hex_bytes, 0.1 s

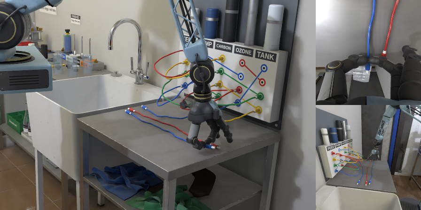R 191 566 1336, 12 99 6, 74 -13 66, 0, tips 0 -13 157, 30 101 174, 0 10 159, -30 101 173. Base. Camera 1436, 1 30 95, 100 -5 0

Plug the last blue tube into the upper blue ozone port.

7FC811776800800800FFF8007E481080080080080082581D8007F8814800800800
